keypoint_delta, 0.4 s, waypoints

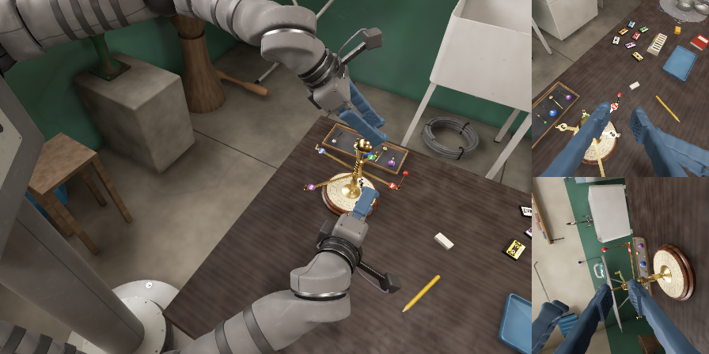R 197 549 394, 48 26 83, -16 96 -21, 22. L 207 439 482, 70 71 -7, -11 1 -99, 28. Camera 722, 0 77 64, 100 0 0

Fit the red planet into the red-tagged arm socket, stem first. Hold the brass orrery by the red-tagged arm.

done
